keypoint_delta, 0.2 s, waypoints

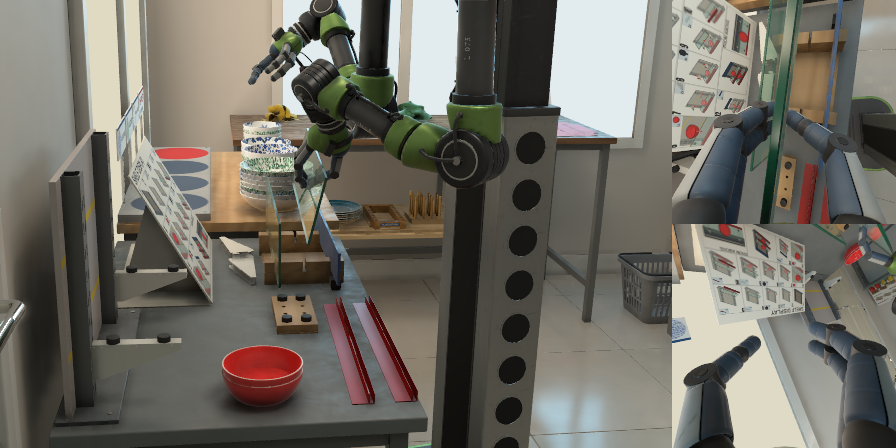R -165 225 2028, -44 53 -72, 69 -31 -65, 52, tips 0 -35 145, 12 34 147, -12 34 147. L -48 405 1743, -37 83 41, 93 33 17, 0, tips 0 9 145, 12 -7 146, -12 -7 147. Base. Camera 591, 1 28 96, 100 -2 0

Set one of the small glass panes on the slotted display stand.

R500500500497502503503499497t500500500i500500500m500500500 L515478441466486501469479501t500473484i500519490m500522488 B500500500
